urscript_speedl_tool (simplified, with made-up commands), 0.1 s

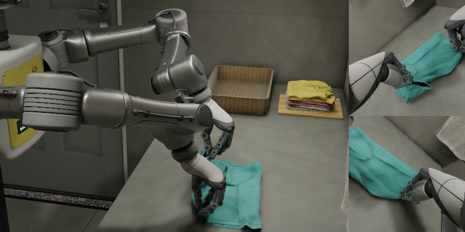R 68 688 1085, -16 99 4, 97 16 -20, 0, tips 17 44 135, 26 55 136, 8 56 136, -11 51 131. L 103 637 1276, -15 99 4, -96 -16 24, 0, tips 17 -44 135, 25 -54 136, 6 -54 136, -11 -51 131. Base. Camera 726, 0 38 92, 100 0 0

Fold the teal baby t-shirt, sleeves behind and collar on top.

right: speedl(in_tool([-0.001, 0.023, -0.010, 0.13, -0.02, 0.01]), a=5)
right: rq_move(255)
right: set_thumb([0.000, 0.000, 0.000])
right: set_index([0.000, 0.000, 0.000])
right: set_middle([0.000, 0.000, 0.000])
right: set_ring([0.000, 0.000, 0.000])
left: speedl(in_tool([-0.018, -0.058, 0.002, -0.14, -0.05, 0.20]), a=5)
left: rq_move(254)
left: set_thumb([0.000, 0.000, 0.000])
left: set_index([0.000, 0.000, 0.000])
left: set_middle([0.000, 0.000, 0.000])
left: set_ring([0.000, 0.000, 0.000])
set_base([0.000, 0.000, 0.00])
